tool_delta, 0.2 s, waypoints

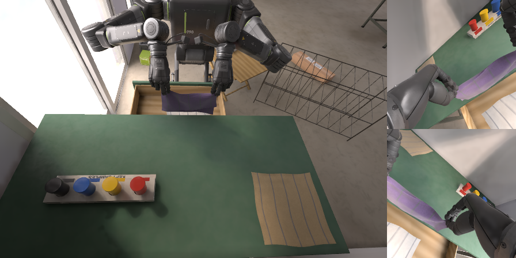R -81 547 543, 2 100 -1, 10 -1 -100, 0, tips 14 35 123, 24 45 124, 6 48 124, -10 43 55, -22 42 51. L 121 546 549, -2 100 -2, 4 2 100, 0, tips 15 -38 123, 24 -45 124, 6 -48 123, -10 -43 56, -22 -42 50. Base. Camera 1529, 5 83 55, 100 -6 0

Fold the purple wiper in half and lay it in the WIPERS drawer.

R498472544t502511496i498495498m499497499r500500500l500500500 L503528544499500500501t501493498i497505497m500501500r500500500l500500500 B500500500
